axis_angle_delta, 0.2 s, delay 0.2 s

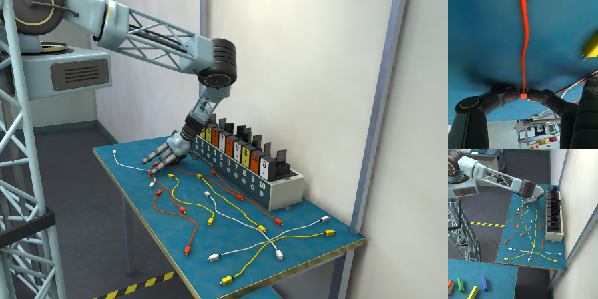R 701 250 809, -13 52 -84, -99 -1 15, 13, tips 0 -19 158, 30 122 160, 0 17 160, -30 125 157. Camera -370 -868 1493, 74 56 -37, 61 -79 4

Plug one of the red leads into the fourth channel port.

position: 0.0 -0.2 0.0; rotation: 0.25 0.97 -0.01 0.5; gripper: 0.7; thumb: 0.0 0.3 -0.1; index: 0.0 0.4 -0.4; middle: 0.0 -0.4 -0.2; ring: 0.0 0.0 0.0
